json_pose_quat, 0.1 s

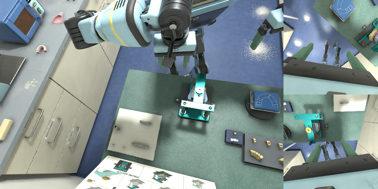R 417 -233 243, -1 -1 -100, -28 -96 1, 66. L 420 112 214, 0 0 -100, 0 -100 0, 110. Base. Camera 725 -340 733, -43 -4 -90, 24 96 -15
{"right": {"position": [0.417, -0.233, 0.243], "rotation": [0.007, 0.990, -0.142, -0.002], "gripper": 0.066}, "left": {"position": [0.420, 0.112, 0.214], "rotation": [0.000, 1.000, 0.001, 0.000], "gripper": 0.110}, "base": [0.000, 0.000, 0.000]}

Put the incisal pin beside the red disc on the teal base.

{"done": true}
